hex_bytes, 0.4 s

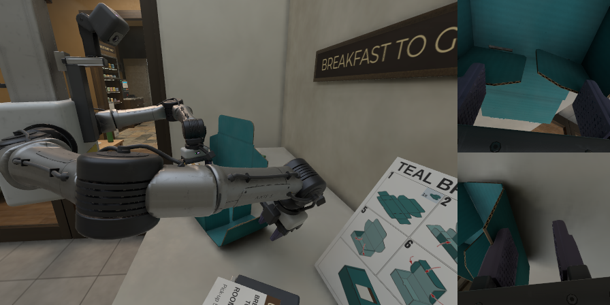R 105 345 456, -23 90 37, 48 43 -77, 39. L -132 321 758, 1 100 0, -85 1 -53, 93. Base. Camera 408, 0 30 95, 100 2 0

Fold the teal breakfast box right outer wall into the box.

6907EE96581E80C80F930800800800800800800011800800800
